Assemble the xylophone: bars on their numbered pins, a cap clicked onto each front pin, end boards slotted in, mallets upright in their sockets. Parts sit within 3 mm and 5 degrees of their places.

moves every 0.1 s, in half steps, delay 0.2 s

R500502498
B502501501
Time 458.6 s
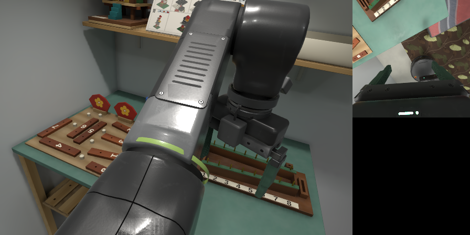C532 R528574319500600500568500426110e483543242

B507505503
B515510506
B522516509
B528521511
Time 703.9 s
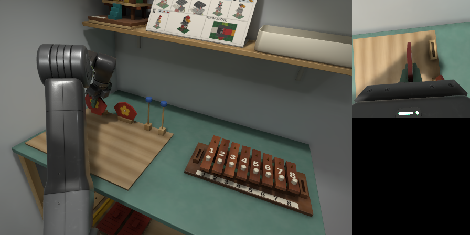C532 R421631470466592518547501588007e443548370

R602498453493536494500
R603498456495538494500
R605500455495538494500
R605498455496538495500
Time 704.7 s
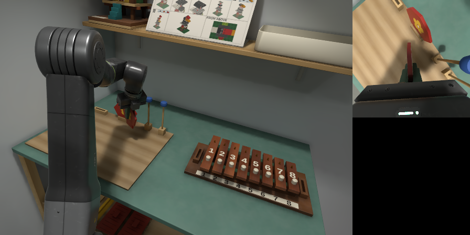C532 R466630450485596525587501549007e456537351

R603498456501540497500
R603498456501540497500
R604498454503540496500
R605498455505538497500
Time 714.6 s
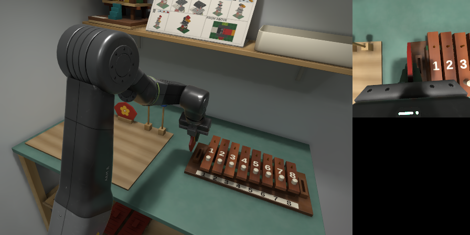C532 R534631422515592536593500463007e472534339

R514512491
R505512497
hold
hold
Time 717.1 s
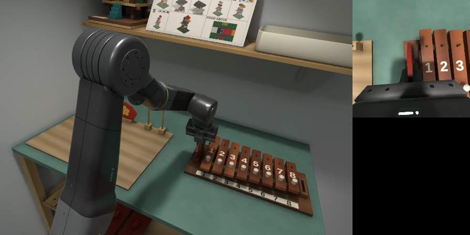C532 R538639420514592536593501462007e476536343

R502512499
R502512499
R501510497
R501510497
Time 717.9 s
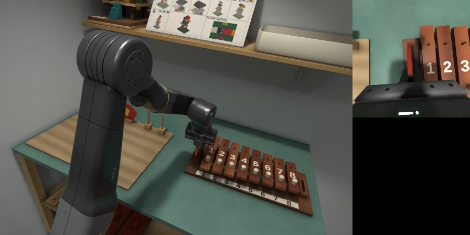C532 R537643420514592536593501462007e477537344

hold
hold
R501502497
hold
hold
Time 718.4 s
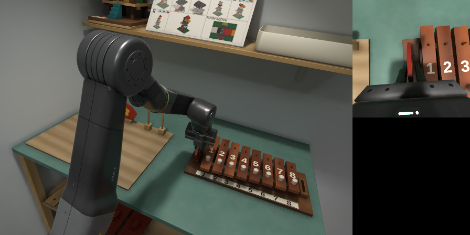C532 R537643420514592536593500462020e477537344

hold
hold
hold
R501486497500500500504
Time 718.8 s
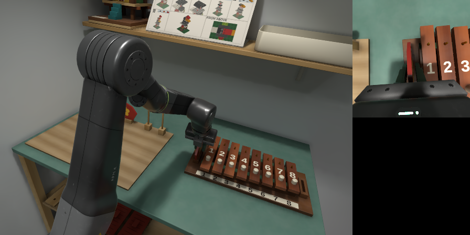C532 R537643420514592536593500462020e477537344

R501470497
R502448499
R502432499
R499428498
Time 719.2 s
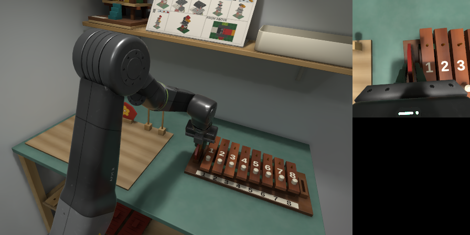C532 R537636420514592536593500462020e475535341

R495434503501502502500
R475450512501508506500
R451466523501516511500
R428484536500526520500
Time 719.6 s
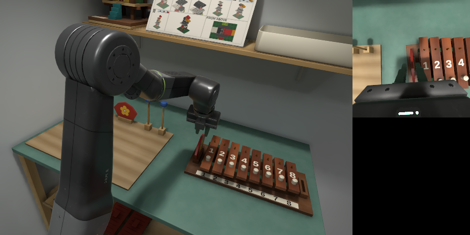C532 R535622421513592536591502460024e471533336

R412498543499534527500
R407504546498538529500
R407506546496540530500
R407508546496540529500
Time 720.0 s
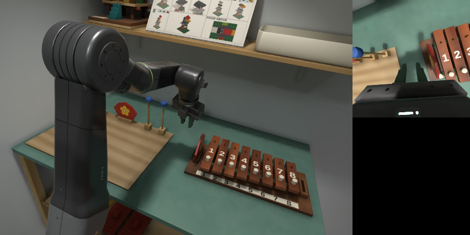C532 R516620431506594533577517439024e466533338

R405508547496540529500
R405506547494540529500
R407506546491540528500
R406508544491542528500
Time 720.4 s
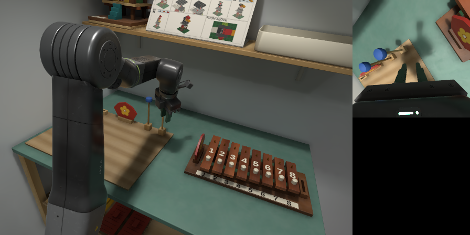C532 R495621441495596529550527418024e463535344

R406506544490542527500
R407504546490540527500
R406506548489540527500
R408506549486542526500
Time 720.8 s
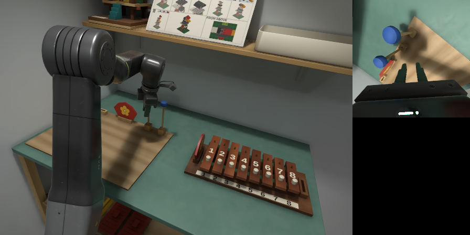C532 R473622452484596524516527405024e459537352

R412506552485542525500
R414504558485540525500
R419504564484538523500
R431504570483536521500
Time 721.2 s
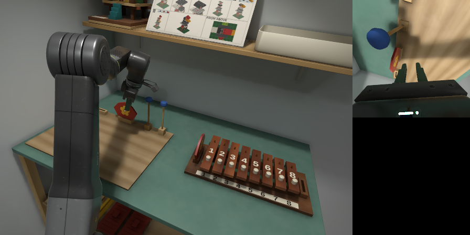C532 R453623464473594520481515403024e454543363

R443504573486530518500
R468504568493520512500
R488502559497510508500
R502500543
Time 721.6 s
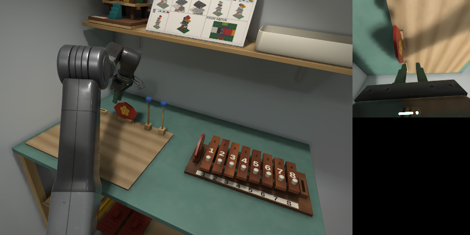C532 R440624480466592517459501409024e451553378

R506500528
R506500513
hold
R503500496500500500500
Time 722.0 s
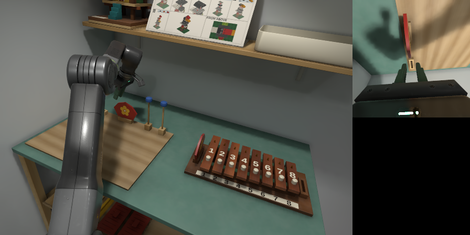C532 R441624487464592517457500410024e451559384

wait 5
R501498497
hold
hold
hold
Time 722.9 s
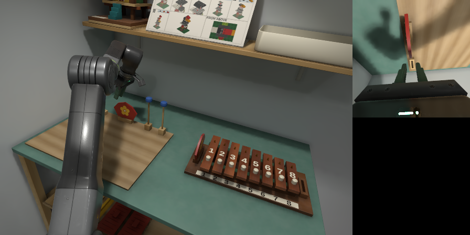C532 R441624487464592517457500410024e452559384

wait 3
R505514496
R512532492
R519550489
R523560487
R525564486
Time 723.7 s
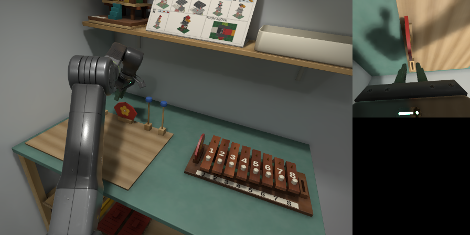C532 R443629486464592517457500410024e453559384

R523560487
R519546489
R514530491
R508514494
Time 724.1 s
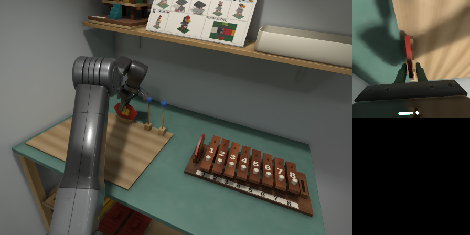C532 R448642484464592517457500410024e455560386

hold
hold
hold
R501500497500500500476
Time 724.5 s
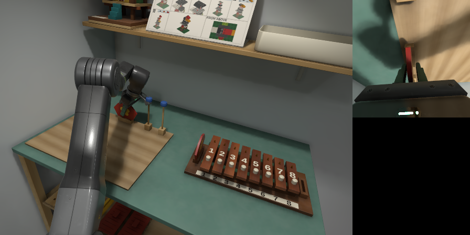C532 R449645483464592517457500410024e455561386

hold
hold
hold
hold
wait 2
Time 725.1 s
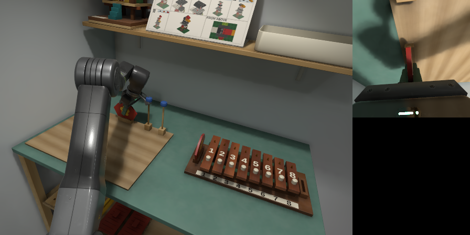C532 R449645483464592517457500410007e455561386

hold
R499486498
R499472498
R501460497
R503450496
R501434488
R499422478
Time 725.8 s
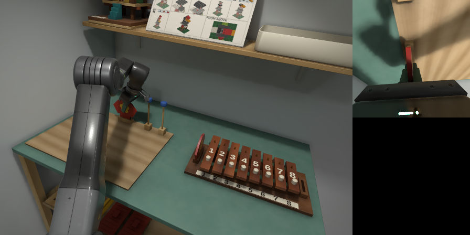C532 R449638483465592517457500410007e455559384

R498424459
R497440437
R502462415
R510480403
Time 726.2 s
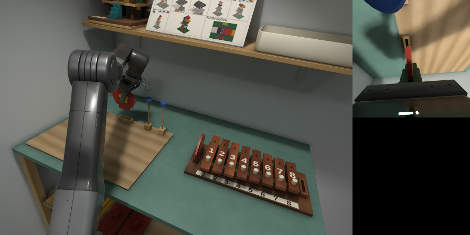C532 R448623477465592517457500410007e455550373

R536488406497504499500
R560490415496510497500
R578490431496514497500
R589490441496518497500
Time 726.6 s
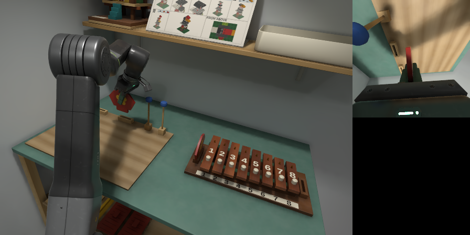C532 R454618457465592517455500411007e457539356

R596490451494522496500
R601488455494524496500
R601490457496526495500
R600488458496526495500
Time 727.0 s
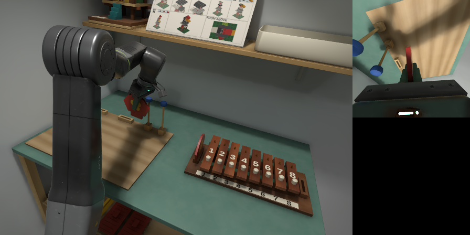C532 R473615445470593519442498418007e462536348

R600488458496526495500
R602490459498526496500
R600488460498526496500
R600488458498524496500
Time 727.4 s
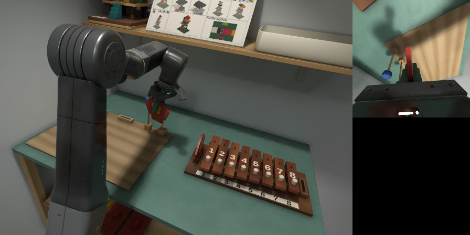C532 R496613436477595522427498432007e467535343

R600490458498526496500
R601490457498526496500
R602490459499526498500
R600488460499526498500
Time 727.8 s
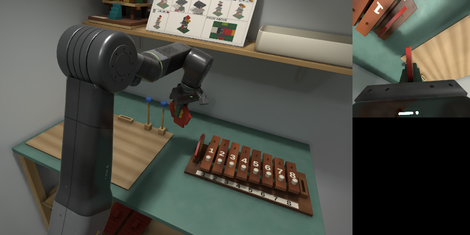C532 R518610427484595525415499448007e473535341

R600488458501526497500
R600488458501526497500
R601490457501526497500
R600490458501526497500
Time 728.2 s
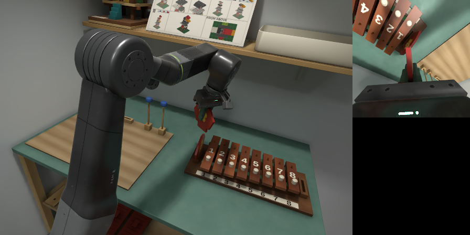C532 R540607418490596528406500466007e480536340

R600492458502526499500
R602492459502526499500
R602496459504526498500
R600496458504526498500
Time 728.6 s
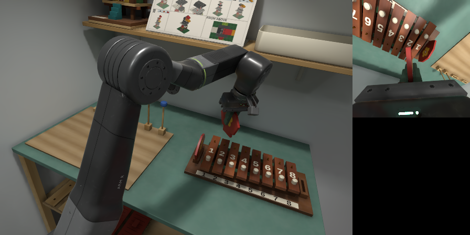C532 R562605409496595530401501485007e490540341

R601500457504526498500
R602504459504524498500
R602508459504526500500
R600510458506526499500
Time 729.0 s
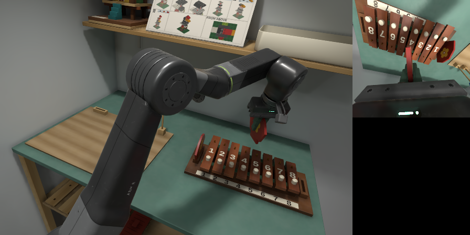C532 R585604400503595532400502505007e502545341

R600516458506524499500
R598524459506524499500
R594536461504522500500
R589546463504520500500
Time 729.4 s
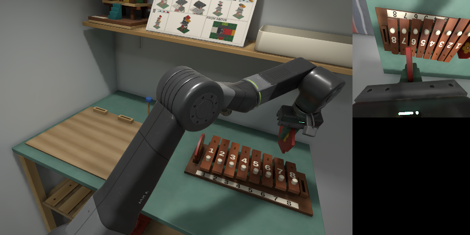C532 R607607392509593535403501524007e516554341

R578562468504514500500
R562572473504508498500
R540572481
R522564490500502500500
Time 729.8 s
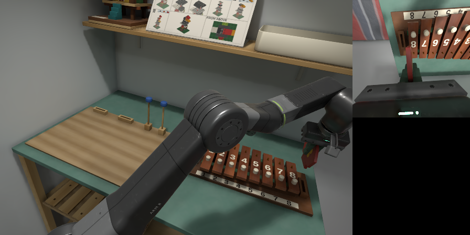C532 R625618384514592537407499536007e529565340

R511548495500502500500
R505534496
R501516497
hold
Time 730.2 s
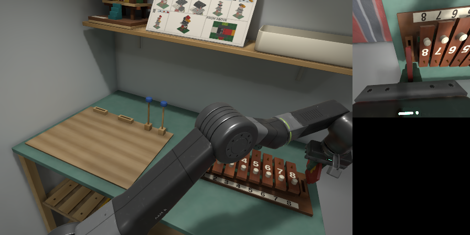C532 R629631383515592537407500538007e531568340

hold
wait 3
R501502497
R501508497
R503512496
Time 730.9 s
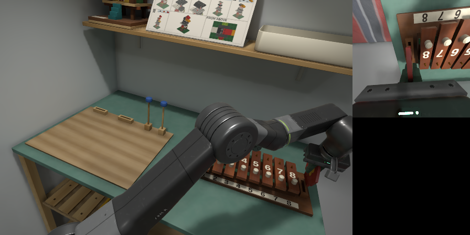C532 R629632383515592537407500538007e531568340

R504512498
R502510499
R499512498
R501512497
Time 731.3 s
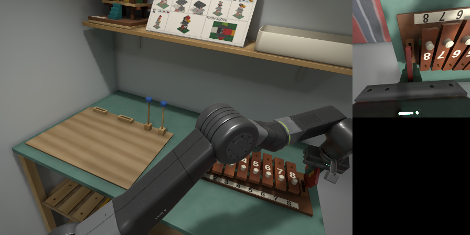C532 R629634383515592537407500538007e532568340

R501512497
R502512499
R502510499
R501510497
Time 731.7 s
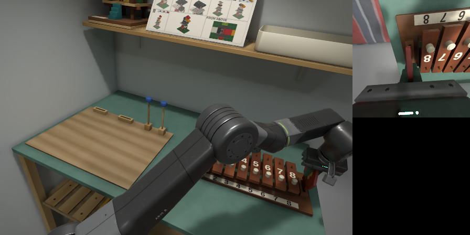C532 R629636382515592537407500538007e532569340

R501512497
R501512497
R502512499
R502512499
